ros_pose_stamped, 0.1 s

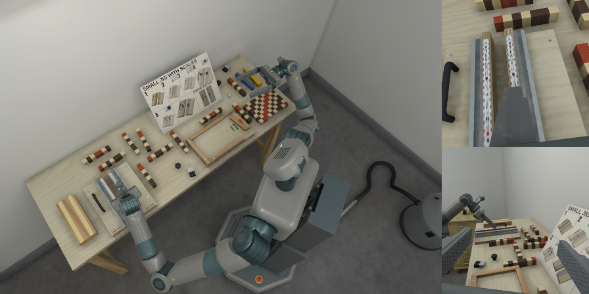R 403 -457 304, 60 80 -7, 78 -60 -19, 128. L 724 227 74, 58 -27 -77, -42 -91 0, 0. Base. Camera 106 477 1472, 19 -43 -88, -90 -44 2
right_pose: {position: {x: 0.4031, y: -0.4568, z: 0.3038}, orientation: {x: -0.682, y: -0.264, z: -0.578, w: 0.361}}
right_gripper: {position: 0.1280}
left_pose: {position: {x: 0.7243, y: 0.2269, z: 0.0741}, orientation: {x: 0.919, y: -0.202, z: 0.330, w: 0.073}}
left_gripper: {position: 0.0000}
base: {forward: 0.0000, left: 0.0000, turn_left: 0.000}

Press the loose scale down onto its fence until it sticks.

right_pose: {position: {x: 0.4029, y: -0.4567, z: 0.3039}, orientation: {x: -0.682, y: -0.265, z: -0.579, w: 0.361}}
left_pose: {position: {x: 0.7278, y: 0.2258, z: 0.0571}, orientation: {x: 0.918, y: -0.201, z: 0.334, w: 0.073}}
